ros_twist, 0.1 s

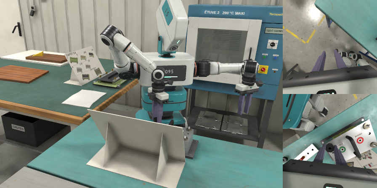R 317 -97 1010, 0 0 -100, 93 37 0, 34. L 309 399 1028, 0 0 -100, 28 -96 0, 36. Base. Camera 1473 -348 1622, -92 13 -37, 14 99 1

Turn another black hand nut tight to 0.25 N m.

right_twist: {linear: {x: 0.000, y: 0.000, z: 0.000}, angular: {x: 0.00, y: 0.00, z: 0.00}}
right_gripper: {position: 0.022}
left_twist: {linear: {x: 0.000, y: 0.000, z: 0.000}, angular: {x: 0.00, y: 0.00, z: 0.00}}
left_gripper: {position: 0.036}
cmd_vel: {linear: {x: 0.000, y: 0.000}, angular: {z: 0.00}}
